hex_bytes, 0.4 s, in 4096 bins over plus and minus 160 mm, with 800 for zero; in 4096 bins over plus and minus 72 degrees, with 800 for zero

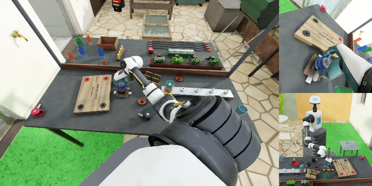R -129 644 525, 0 100 0, -100 0 4, 47, tips 15 15 125, 24 77 126, 6 77 126, -10 43 56, -22 42 51. Base. Head -43 54. Camera 1530, 0 81 58, 100 0 0

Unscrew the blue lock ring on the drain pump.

7FB8067FA805802405AA2800800800800800800800800800800800800800800800800800800800800
